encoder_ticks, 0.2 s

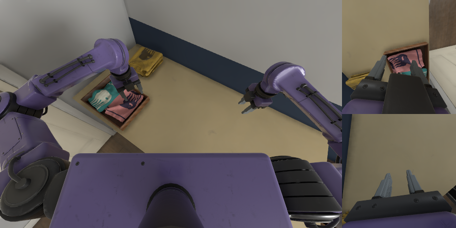R joints 166 102 17 131 -54 -124 -13, 365 -353 997, 0 0 -100, -100 -6 0, 41. L joints 78 54 109 122 -45 -128 -37, 415 178 1038, -1 0 -100, -52 86 1, 68. Torso joints 794. Base. Head 0 66. Camera 110 0 1486, 41 0 -91, 0 -100 0
3935,3203,2244,3541,1438,642,1900,41,2933,2667,3293,3439,1537,592,1631,68,794,0,0,2048,2047,2797

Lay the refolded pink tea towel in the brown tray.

3935,3205,2243,3541,1437,642,1899,41,2980,2575,3255,3437,1553,598,1797,68,795,0,0,2048,2047,2797
